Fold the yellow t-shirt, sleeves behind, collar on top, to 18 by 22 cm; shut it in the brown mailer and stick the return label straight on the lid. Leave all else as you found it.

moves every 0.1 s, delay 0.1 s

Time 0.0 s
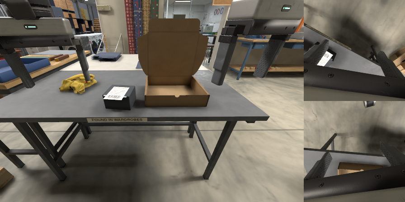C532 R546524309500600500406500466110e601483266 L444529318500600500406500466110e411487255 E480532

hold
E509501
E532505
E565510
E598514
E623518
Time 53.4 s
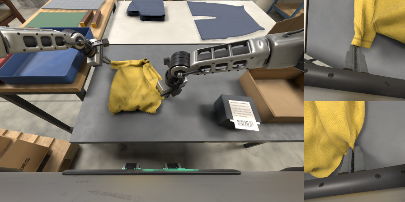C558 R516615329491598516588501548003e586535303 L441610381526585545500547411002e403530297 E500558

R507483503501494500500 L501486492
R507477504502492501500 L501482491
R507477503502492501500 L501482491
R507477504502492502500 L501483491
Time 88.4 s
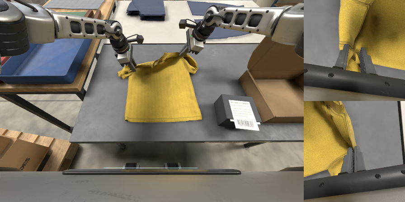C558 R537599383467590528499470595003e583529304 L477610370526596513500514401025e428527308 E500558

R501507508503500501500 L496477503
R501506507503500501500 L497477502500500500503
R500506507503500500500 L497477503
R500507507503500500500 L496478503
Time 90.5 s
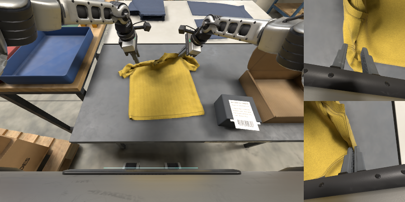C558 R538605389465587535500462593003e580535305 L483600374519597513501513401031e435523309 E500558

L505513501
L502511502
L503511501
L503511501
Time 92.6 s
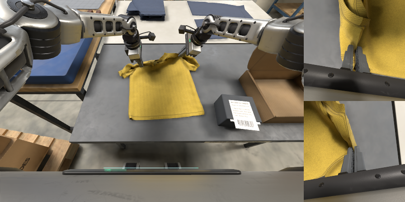C558 R538605389465587535500462593003e580535305 L486610375518598513500514401002e442531310 E500558

hold
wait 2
R500492494497500500500 L499490498499500499500
R501483488493500499500 L498480496498500498500e490484500
R501478485492500499500 L497474495497500497500e489481500
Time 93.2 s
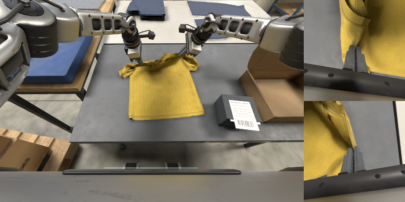C558 R538602388466588533500465594003e580534305 L485607375519597513500513401002e441530309 E500558

R501480484491500499500 L498475495496500497500
R501481484491500499500 L498476496496500496500
R501480484491500499500 L498477495497500497500
R501479484491500499500 L497475495497500497500
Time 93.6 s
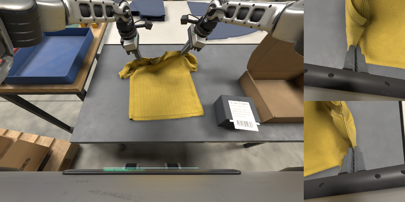C558 R538595381467592521499478597003e583528305 L484597373523597508501508400002e437524309 E500558

R501479484491500500500 L498476495497501497500
R501480485491500500500 L498477496497501497500
R501480485491500499500 L498476495496500497500
R501479485491500499500 L497475495496500497500
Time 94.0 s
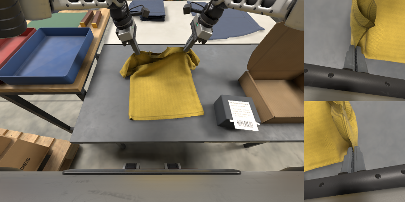C558 R539586374468594509499490600003e584523304 L484587371527596504500504400002e433519308 E500558

R501481485492500499500 L497478496497500497500
R501488491 L498486498498500498500
R500496497498500500500
L501500500
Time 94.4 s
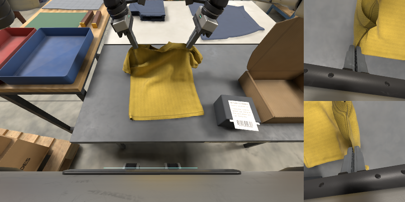C558 R539579370469595501499499600003e585518303 L483579369531595500500500400002e430515308 E500558

hold
hold
hold
hold
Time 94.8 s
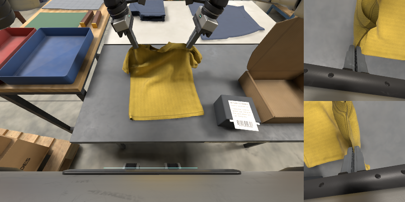C558 R539579370469595500499499600003e585519304 L483579369531595500500500400002e430515308 E500558

hold
hold
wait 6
R499487490500500501500 L498487490500500499500
R498475480499500502500 L497475480500500498500
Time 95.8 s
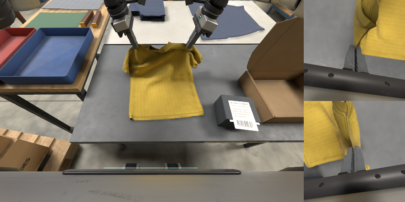C558 R539579370469595500499499600003e585519304 L483579369531595500500500400002e430515308 E500558

R498468475500500502500 L496468476500500497500e475475487
R498470476500500502500e519482485 L496469476
R499470477499500503500e517482485 L496470477499500498500
R498469477 L497470477499500497500
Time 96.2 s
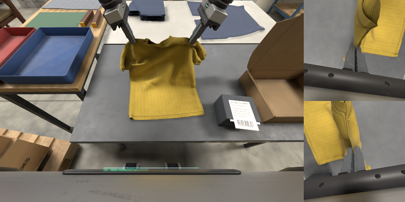C558 R538567360466594501500499600003e593511298 L481567360534594500500500400002e420505303 E500558

R498470477499500502500 L497470476499500497500
R497470476499500503500 L496470477500500498500
R498470476 L496470477500500498500
R498470477500499502500 L497470477499500498500
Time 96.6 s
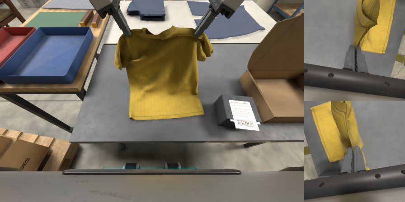C558 R537554350463593500500500600003e600505292 L480554350537593500501500400002e412498296 E500558

R498473479500499502500 L498473478499500498500
R500476480499500502500 L499476480500500498500
R500477481499500502500 L499477481500500498500
R499477481500500502500 L499476481499501498500e491489487
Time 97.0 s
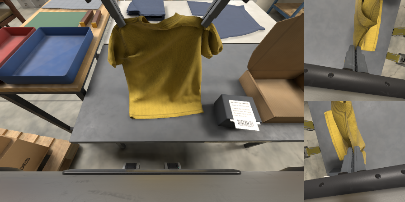C558 R537542341460592500499499600003e604501286 L479542341540592501501500400002e405493290 E500558

R499477480500500502500 L499477481499501498500
R500477480499500502500 L499477481500500498500
R500477481499500502500 L499477481500500498500
R499477481500500502500e505492488 L499477480499500498500
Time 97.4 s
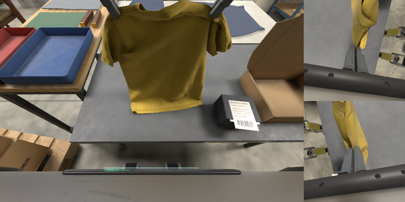C558 R536533333457590500500500600003e608499281 L478532333543590500500500400002e401489284 E500558

R499477480500500502500e505491487 L499477481499500498500
R500477480499500502500 L499477481500500498500
R500477481499500502500 L499476481500500498500
R500477482500500502500 L499477481500500498500
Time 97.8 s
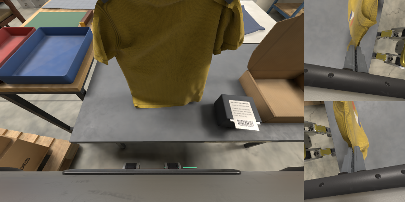C558 R536522324455589500500500600003e610496276 L478522324546589500500500400002e398487279 E500558

R500480484 L499480484e497492489
R500482487 L500483487
R500484488 L500484488
R500484489 L500484488
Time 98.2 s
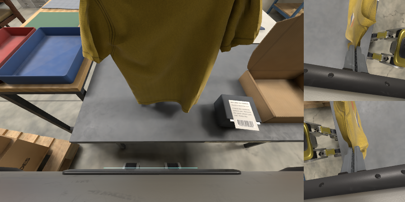C558 R536513317453588501500499600003e611494273 L478513317547588501501500400002e397484275 E500558

R500484488 L499484489
R500483488 L499484489
R500484488 L500483488
R500484489 L500484488
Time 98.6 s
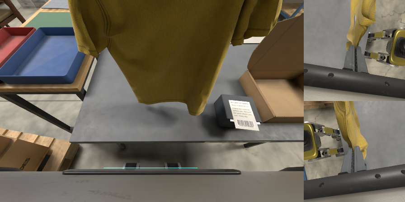C558 R536506312453588500500499600003e611491271 L477506312547588500500500400002e396482272 E500558

R500484489 L500484489
R500485489 L499485490
R500491493e499494495 L500491493
L500497497
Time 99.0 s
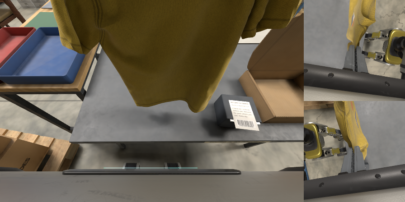C558 R536500307453588501500499600003e611489270 L477499307547588500500500400002e397480270 E500558

hold
R500500501
hold
E500498
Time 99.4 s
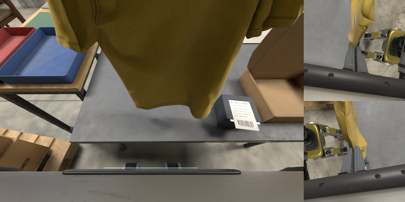C558 R536499307453588500500499600003e610488269 L477499307547588500500500400002e397479270 E500558

E500481
E500452
E500421
E500402
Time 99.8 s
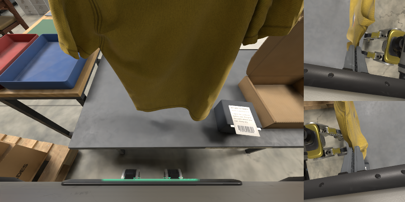C554 R536500306453588500500499600003e610489268 L477500306547588500500500400002e397481268 E500554

E500404
E500427
hold
hold
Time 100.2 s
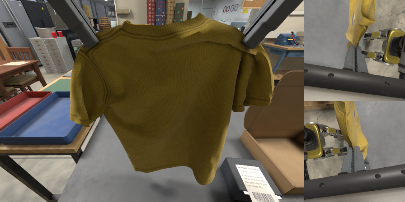C531 R536508301453588500500499600003e610497263 L477508301547588500500500400002e397489264 E500532

hold
hold
hold
hold
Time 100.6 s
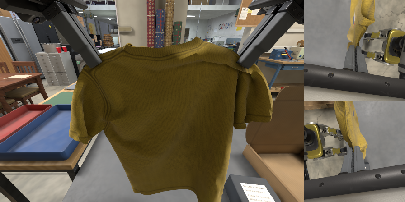C528 R536510301453588500500499600003e610499263 L477510301547588500501500400002e397490264 E500528

hold
hold
hold
hold
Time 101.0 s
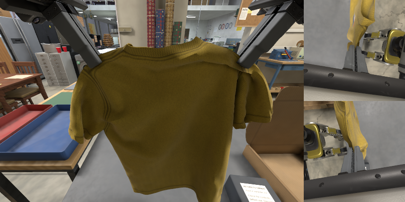C528 R536510301453588500500499600003e610499263 L477510301547588500501500400002e397490264 E500528

hold
hold
hold
hold
